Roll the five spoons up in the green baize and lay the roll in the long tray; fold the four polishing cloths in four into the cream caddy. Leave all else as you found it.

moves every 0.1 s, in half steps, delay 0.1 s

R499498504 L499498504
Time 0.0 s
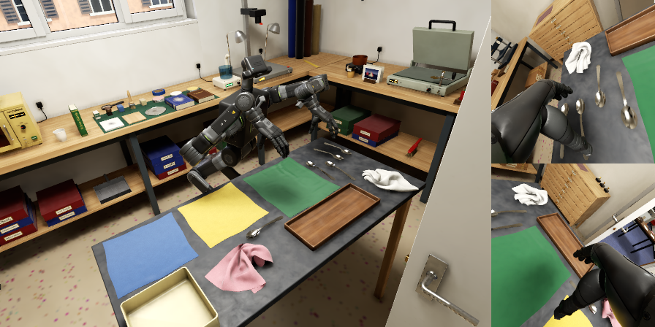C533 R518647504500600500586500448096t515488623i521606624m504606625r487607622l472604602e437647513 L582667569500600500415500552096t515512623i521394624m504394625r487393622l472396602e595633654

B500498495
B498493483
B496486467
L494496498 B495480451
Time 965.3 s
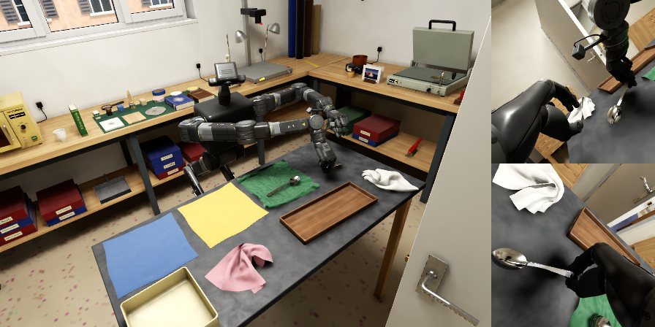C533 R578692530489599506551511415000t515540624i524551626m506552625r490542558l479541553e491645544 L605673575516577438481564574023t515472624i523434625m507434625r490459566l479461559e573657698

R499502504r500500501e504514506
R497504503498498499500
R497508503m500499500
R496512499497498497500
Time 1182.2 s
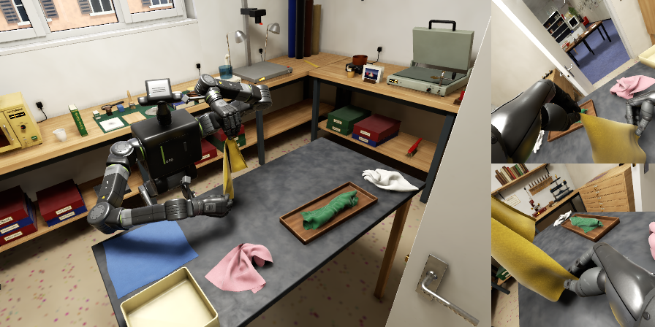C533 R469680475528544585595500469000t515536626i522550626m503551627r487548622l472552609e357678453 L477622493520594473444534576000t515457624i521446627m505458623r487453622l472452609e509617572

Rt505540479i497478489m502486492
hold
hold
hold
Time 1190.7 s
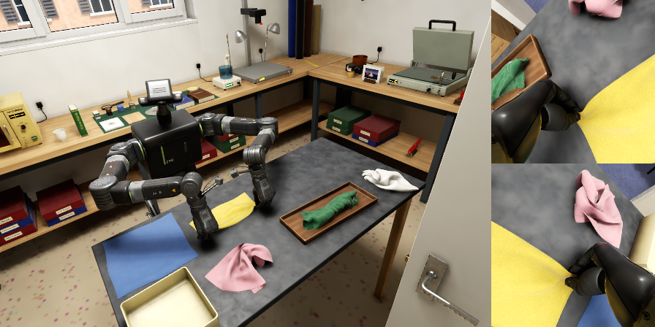C533 R451698447478593530554538425000t516540625i521552626m503548626r487547622l473548609e369648452 L499698482478593530445462575000t515457624i521445627m505457623r487453622l472452609e516651563

Rt501513493i499494497m501504498r499511501l498509501 Lt502489494i499506497m499492501r500492500l498491501
Rt500492499i500512501m500517500r500516500l499520501 Lt500512500i500489500m499475505r499481501l499481501
Rt499484500i500517500m500521500r500517500l500522500 Lt500521501i499487499m500475503r500480500l501479500
Rt499480501i500521500m500520500r501511499l501515499 Lt500525501i499485498m500482502
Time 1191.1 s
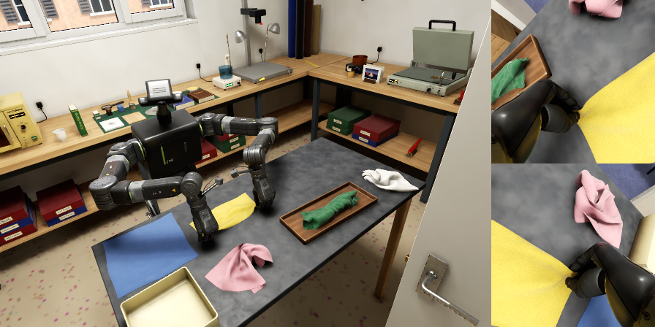C533 R451698447478593530554538425010t516536623i521560627m503561625r487561622l471565610e369648452 L499698482478593530445462575010t515463624i521438626m504439626r487437622l471435610e516651563

Rt499487501i500511499m501510500r500509499l501507499 Lt500515501i500491499m500491500r501492499
Rt500495500i500503499m500502500 Lt500504500i500497499m500496500l500497500
Rr500504500 L498498499i500501500l500499500
Rt500501500
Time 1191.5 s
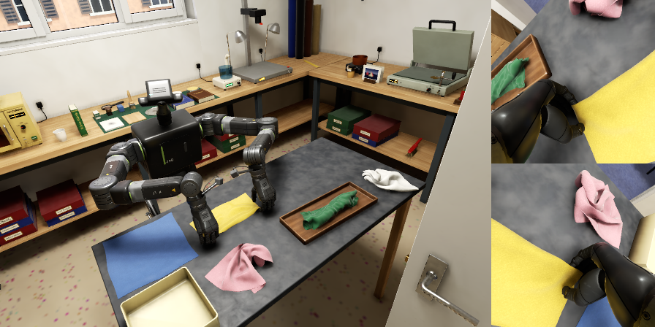C533 R451698447478593530554537425033t515523624i521571625m504570625r487570621l472572609e369647452 L499698482478593530445463575032t515477624i521429625m504431625r488430621l472428609e516651563

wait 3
R497496501
R498494499498500499500 L501496503498500499500
R499492497495500496500 L502492501495500496500
R499490497490500492500 L504488501492500493500
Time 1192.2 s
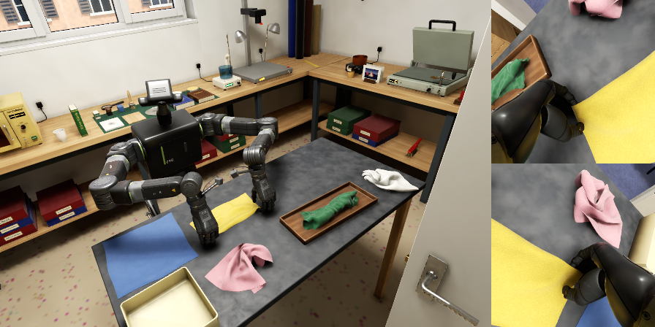C533 R451698447478593530554537425032t515524624i521570625m504570625r487570621l472572609e369647452 L499698482478593530445463575031t515476624i521430625m504430625r488429621l472428609e516651563

R494486498488500491500 L504484501488502491500
R491482501486500491500 L504482501486504491500
R485478507487502489500 L503480503485510490500e509490522
R475476516487504489500e465484497 L502476507484516492500
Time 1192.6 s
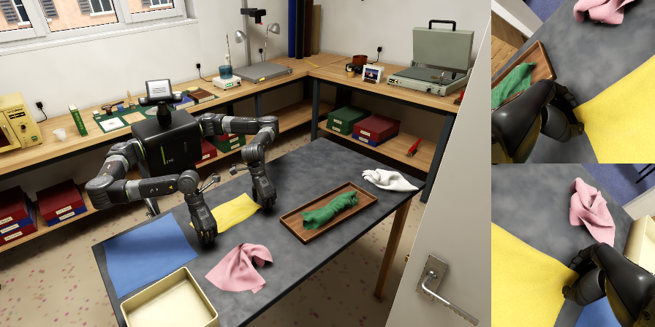C533 R451696446483596523556529422032t515524624i521570625m504570625r487570621l472572609e365646452 L501696481483596524445471578031t515476624i521430625m504430625r488429621l472428609e517651565

R466474528489506489500e456480498 L499472508485524494500
R459470536489506489500e458484499 L496470509487528495500
R455470539491506490500e460490500 L494470511488530498500
R455470539492506493500e457486501 L494470511488530498500
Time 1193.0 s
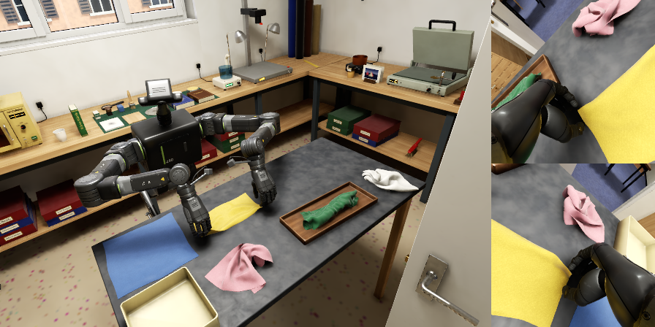C533 R445691450491598515555518418032t515524624i521570625m504570625r487570621l472572609e357643452 L501691482491598516455482588031t515476624i521430625m504430625r488429621l472428609e519649571

R459470536492506493500 L496470511488530498500
R462474533492506493500 L496474511489528500500
R470478527494506493500 L496480509491522501500
R478484519 L498484506494514500500
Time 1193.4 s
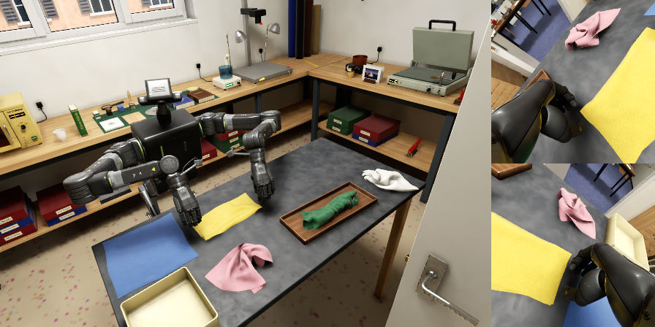C533 R438686457498600510553510415032t515524624i521570625m504570625r487570621l472572609e349641452 L500686484495599509474490596031t515476624i521430625m504430625r488429621l472428609e521649577

R487490512498502499500 L499490504496508500500
hold
hold
hold
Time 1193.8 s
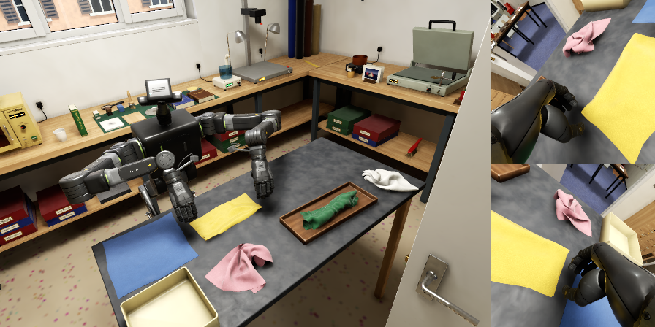C533 R435684459499600508551507414032t515524624i521570625m504570625r487570621l472572609e347640452 L500684485495600506481493598031t515476624i521430625m504430625r488429621l472428609e522649579

hold
R500498504500502500500 L496498499500504500500
R502500507500504500500 L495498496500508500500
R506500513499508497500 L490500492498516499500
R508500518499512497500 L487500489497524501500
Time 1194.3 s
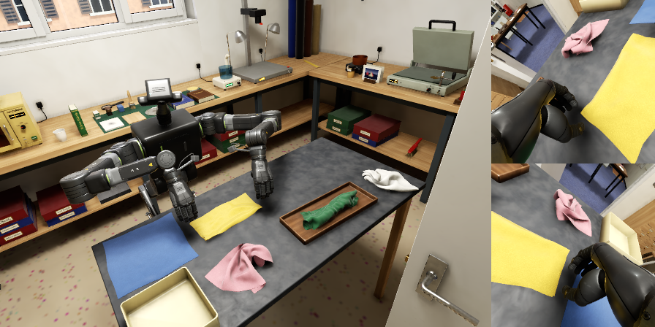C533 R435684460500600508550507414032t515524624i521570625m504570625r487570621l472572609e347640452 L500684484495600507483493598031t515476624i521430625m504430625r488429621l472428609e522650579

R510500523499514497500 L483500483497530501500
R512502526497518497500 L482500480497534503500
R514502526497518497500 L482502478497536503500
R515502527497518497500 L482502478497538503500
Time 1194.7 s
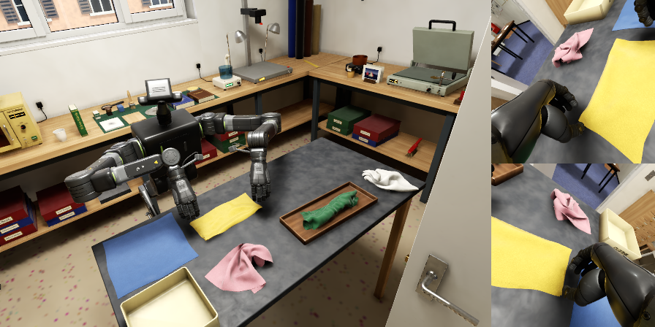C533 R438685464503600506540505408032t515524624i521570625m504570625r487570621l472572609e354639452 L497685480495600506506494600031t515476624i521430625m504430625r488429621l472428609e521652575

R515502527499518497500 L482500480495538502500
R513502528499520497500 L480502480497536503500
R513502528497520497500 L482502480497536503500
R513502528497520497500e545486511 L480502480497538503500
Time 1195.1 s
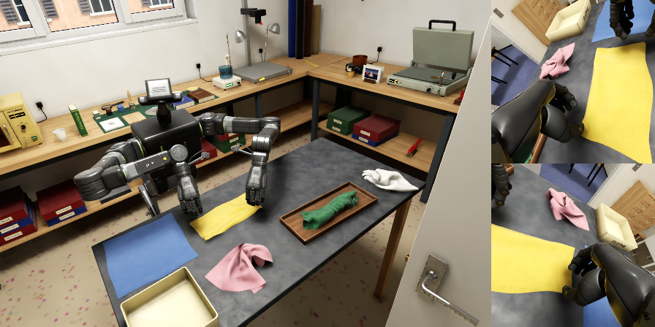C533 R441685469505600505530503405032t515524624i521570625m504570625r487570621l472572609e361638453 L494685476495600505528497596031t515476624i521430625m504430625r488429621l472428609e519655571

R514502526497518497500e544484512 L480502480497538503500
R514500526499518497500e544478514 L481502478499538504500e482506457
R514502526498518499500e543478516 L482502478499536504500
R515500529496518499500e546476519 L481500478499536504500
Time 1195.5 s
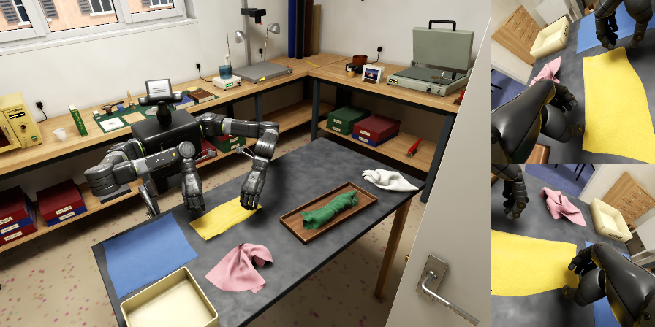C533 R444686474507600502517501401032t515524624i521570625m504570625r487570621l472572609e369635455 L490686472494600505551499586031t515476624i521430625m504430625r488429621l472428609e517657563

R514502531496520499500e549476523 L480502480499536504500
R513502528497520497500e543478523 L480502480499538504500
R514502526497518497500e544478525 L482502478499538504500
R514502526497518497500e540480524 L481502478499536502500
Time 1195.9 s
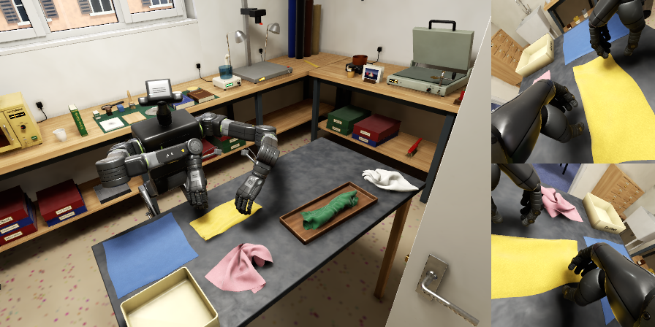C533 R447687480509600499502498400032t515524624i521570625m504570625r487570621l472572609e380629460 L486687467492599506574502568031t515476624i521430625m504430625r488429621l472428609e510657552

R516504525498520499500e544476530 L479504481499536502500
R518506522498520499500e541472533 L478504485499536502500
R520508516498522499500e542482531 L476508491499538502500
R519514511500524500500e544490531 L474514496500538500500
